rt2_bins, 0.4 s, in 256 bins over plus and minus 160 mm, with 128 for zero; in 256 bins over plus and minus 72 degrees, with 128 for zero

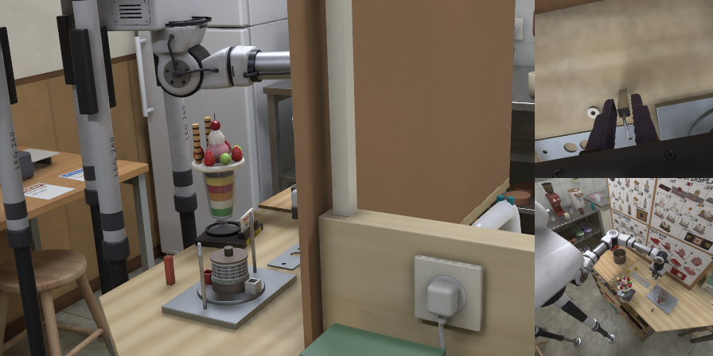R 651 -320 44, 0 0 -100, -12 -99 0, 19. Base. Camera 1065 -1463 551, -39 87 -29, 92 39 -6

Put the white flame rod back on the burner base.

0 128 128 128 128 128 128 255 128 128 128
